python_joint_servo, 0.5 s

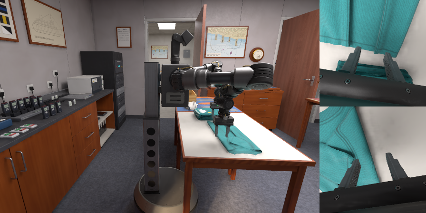R joints 100 34 -122 141 -66 -15 -75, 338 -243 62, 0 0 -100, -100 5 0, 55. L joints 100 13 -118 119 -62 -3 100, 417 109 62, 0 -1 -100, -100 4 0, 48. Torso joints 699. Base. Camera -36 -1189 509, -2 96 -27, 100 2 0
right.servo_j([1.741, 0.585, -2.135, 2.464, -1.157, -0.259, -1.313])
right.gripper.move(0.055)
left.servo_j([1.751, 0.222, -2.064, 2.070, -1.080, -0.052, 1.749])
left.gripper.move(0.048)
torso.move(0.699)
base.move(0.000, 0.000, 0.000)

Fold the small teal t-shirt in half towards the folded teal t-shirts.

right.servo_j([1.742, 0.586, -2.135, 2.466, -1.158, -0.260, -1.312])
left.servo_j([1.751, 0.217, -2.062, 2.067, -1.081, -0.050, 1.751])
base.move(0.000, 0.000, -0.186)
